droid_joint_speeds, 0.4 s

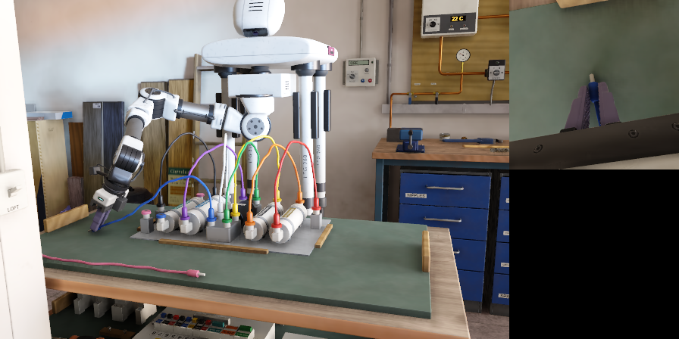R joints 70 106 -111 100 -106 79 118, 721 -318 38, 5 -49 -87, -99 -10 0, 13. Torso joints 670. Base. Camera 1785 527 429, -93 -32 -18, -32 95 -2

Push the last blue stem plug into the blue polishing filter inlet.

[0.05, 0.03, 0.16, -0.03, 0.24, 0.03, -0.13, 1.00, 0.000, 0.000, 0.000, 0.000]
